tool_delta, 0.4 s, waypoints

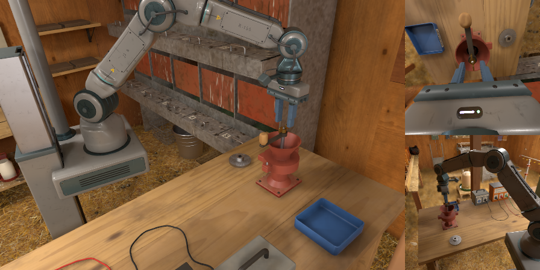R 220 401 763, 0 100 0, -57 0 82, 35. Base. Camera 638, -3 50 87, 100 6 0

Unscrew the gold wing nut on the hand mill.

R500500523500499490501 B500500500
